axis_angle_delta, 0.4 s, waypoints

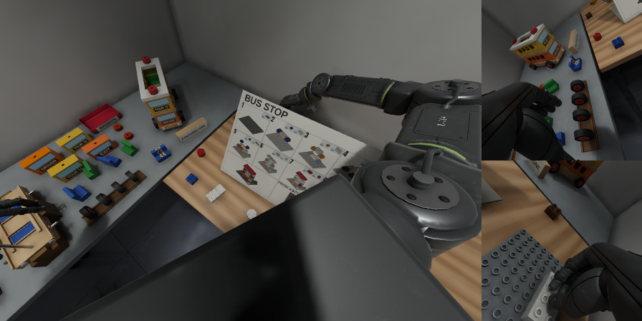R 500 -442 44, 2 -1 -100, 82 57 1, 2, tips 12 31 104, 20 46 104, 5 47 105, -8 34 56, -18 33 50. L 357 374 191, 0 -1 -100, -76 64 -1, 81, tips 13 10 103, 18 -89 104, 3 -90 105, -11 -90 102, -24 -88 86. Base. Camera 108 -27 560, 45 -23 -86, -45 -90 0

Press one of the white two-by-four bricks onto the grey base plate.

right position: 0.0 -0.1 2.0; rotation: 0.19 0.95 0.23 0.7; gripper: 0.3; thumb: 0.1 0.0 0.0; index: 0.0 0.2 0.1; middle: 0.1 0.0 0.0; ring: 0.0 0.0 0.0; little: 0.0 0.0 0.0
left position: 0.3 -0.2 0.0; rotation: 0.23 0.13 0.96 0.8
base: 0.0 0.0 0.0
